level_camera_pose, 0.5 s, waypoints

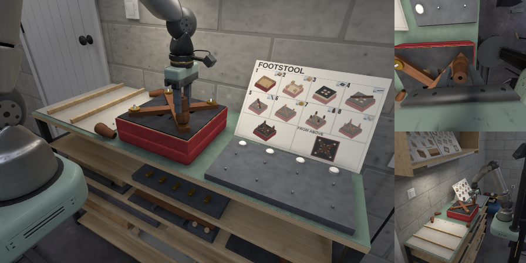R -38 274 620, 0 100 0, -46 0 -89, 43. Base. Camera 457, 1 51 86, 100 -2 0
R490569405500600500454500411043 B500500500

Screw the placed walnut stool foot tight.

R490569405500600500554500416043
